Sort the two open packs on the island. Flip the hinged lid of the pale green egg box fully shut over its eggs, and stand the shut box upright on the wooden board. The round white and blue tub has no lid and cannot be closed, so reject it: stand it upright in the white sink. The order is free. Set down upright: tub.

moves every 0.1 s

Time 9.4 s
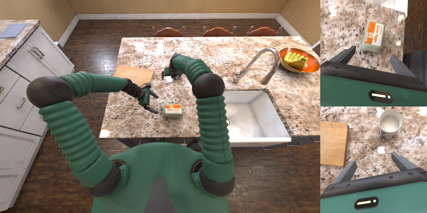C562 R521669399496591541599499511110e538573301 L496674341559581500499500400110e426564291

R513504515512502501500 L518526501500499500500
R516505519514503501500 L521529501
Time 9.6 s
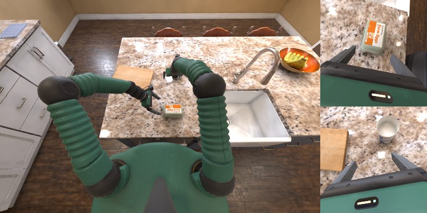C562 R524670403496587549600499509110e538573301 L500680342559580500500500400110e427568295

R517506521516503501500 L518525501500499501500
R517505522517503501500 L512518501
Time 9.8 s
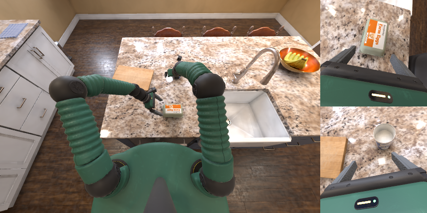C562 R527672407497581558600499507110e538573301 L503686342559581500500500400110e428573299

R518505521517503501500 L506508500
R518504520517504502500
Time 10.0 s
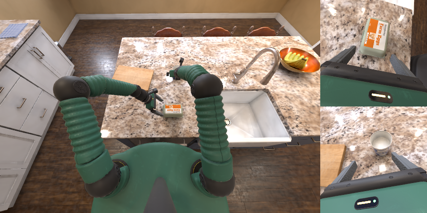C562 R531673412498574568600499504110e537575302 L504687342559581500501500400110e429574301

R517503519517503502500 L500498498
R515502518515503501500
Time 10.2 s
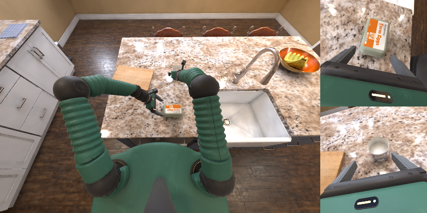C562 R534674416499565576600500502110e536578304 L504687342559581500501500400110e429574301

R512503513512503500500
R508501509509502500500
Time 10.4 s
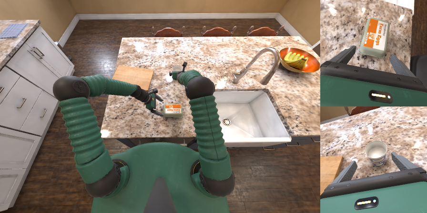C562 R536675419500560580600500500110e533581305 L504687342559581500501500400110e429574301

hold
R501498500
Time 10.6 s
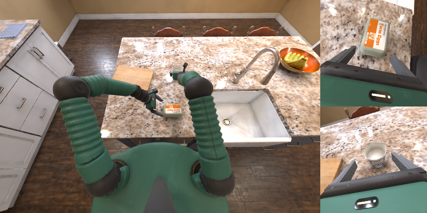C562 R537675420500558582600500500110e533583306 L504687342559581500501500400110e429574300

hold
hold
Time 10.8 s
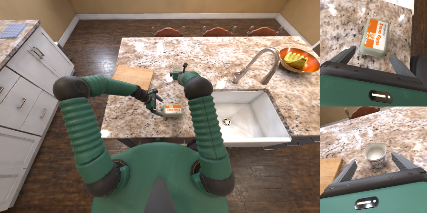C562 R537675420500558582600500500110e533583306 L504687342559581500501500400110e429574301

R505502508 L507507499
R508507517 L513514500
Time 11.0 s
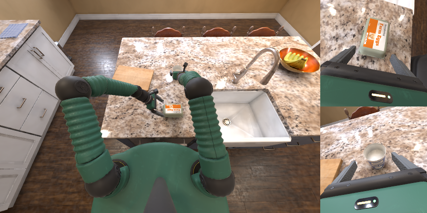C562 R538676423501558582600500499110e534584307 L506689342559581500501500400110e430575302

R508511522 L515517501
R504513522 L513516501
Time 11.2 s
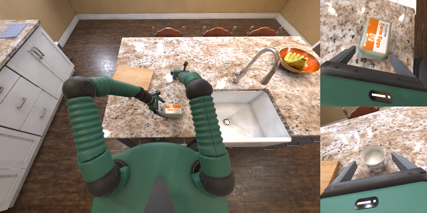C562 R539679427501558582600500499110e536589309 L509693342559581500501500400110e432578304

R501514521 L512516499
R499513520 L512515498
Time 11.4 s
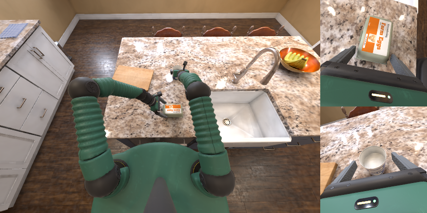C562 R539683432501558582600500499110e537595311 L511697342559581500500500400110e433581306

R499513521 L512514499
R500513521 L512514499
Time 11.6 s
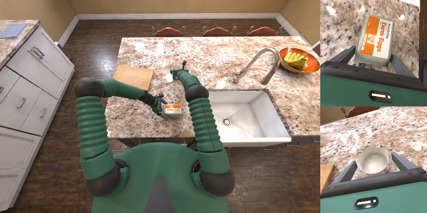C562 R539686437501558582600500499110e538603314 L514700342559581500500500400110e435584308

R500512518 L511514499
R501510515 L510512499
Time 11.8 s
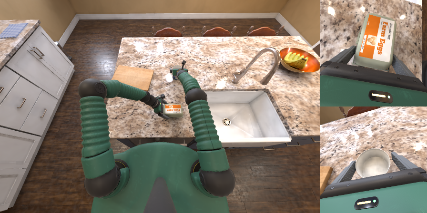C562 R539689440501558581600500499110e540611314 L516703342559581500500500400110e436587309

R500505508 L506506499
hold
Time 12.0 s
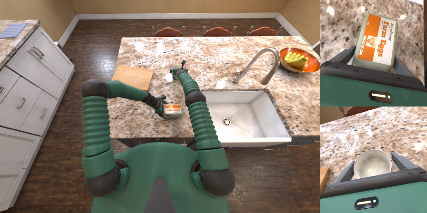C562 R539690442501558581600500499110e541617315 L517705342559581500500500400110e437589310

hold
R500497497501500500462 L499498498500501500477
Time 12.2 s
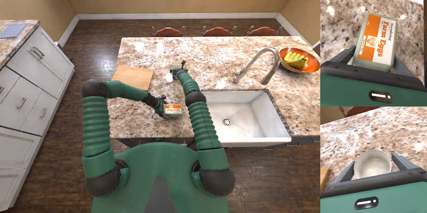C562 R539690442501558582600500499110e541617315 L517704342559581500500500400110e438589310

hold
L500499499500500500500
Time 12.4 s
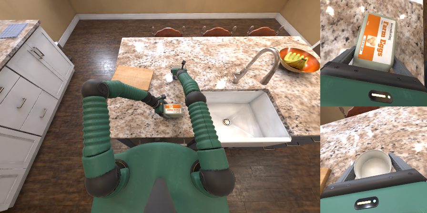C562 R539690442501557582600500499089e541617315 L517704342559581500500500400103e438589310

hold
hold
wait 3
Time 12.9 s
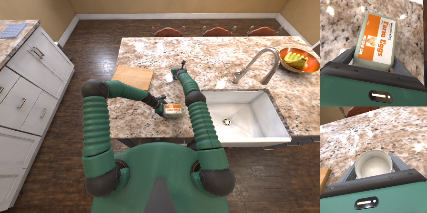C562 R540690442501557582600500499089e541617315 L517704342559581500500500400103e438589310

R503486495 L499486500
R509475491 L496473503
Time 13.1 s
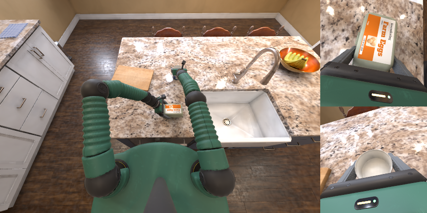C562 R540689441501558582600500499089e541615314 L517703342558581500500500400103e438587309

R520469484 L491464510501497499500
R531474474500501500500 L484464516501492499500
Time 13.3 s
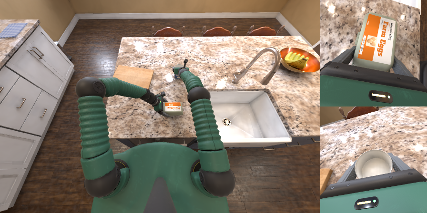C562 R544684438501558582600500499089e543605313 L515696344558581501502500400103e437582306

R539482468500502500500 L475476525500487499500
R543490466500503500500 L469490533500483499500
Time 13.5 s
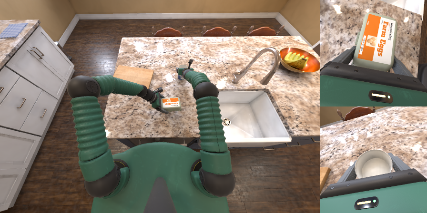C562 R552681432502558582600500498089e547596312 L510691350558581507511500401103e434578304

R545495466500503500500 L466498537500481499500
R545496467500503500500 L465500537500481500500
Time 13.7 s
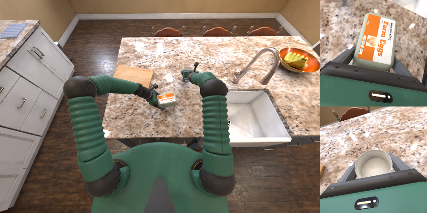C562 R559681427503558582600500496089e552589310 L505691356557581512521500402103e431579304

R545495467500503500500 L466499536500481500500
R546495466501503500500 L466498535501481500500e497504502
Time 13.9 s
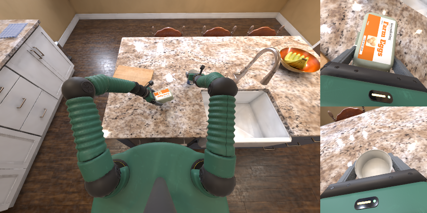C562 R571681418506558581600500493089e558585307 L496691366554581521538499407103e430579303

R546494465501503500500 L465498535501480500500e498505502
R546495465500502500500 L465499535501480500500e499507503
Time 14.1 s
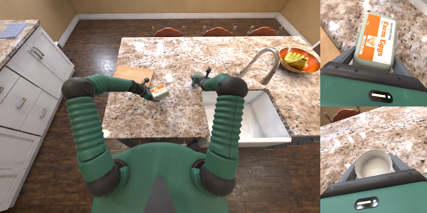C562 R580681411507557582600500491089e564582304 L489691374550582529551499414103e430580304

R545495466500502500500e526490487 L465499536501481499500e500508504
R546495467501503500500e525492487 L465499535501481499500
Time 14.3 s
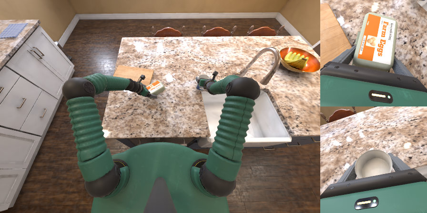C562 R589681404508558581599500490089e569579301 L481692382546581536563499422103e430581304

R545496466 L464499535501481500500
R545495466500502499500 L464499535501481500500
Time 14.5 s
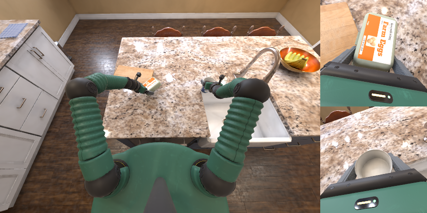C562 R597681398510557581599501488089e575577298 L476692388542581541571499429103e431582305

R546497465500502499500 L464498535502481500500
R545501466500503500500 L464498534502480500500
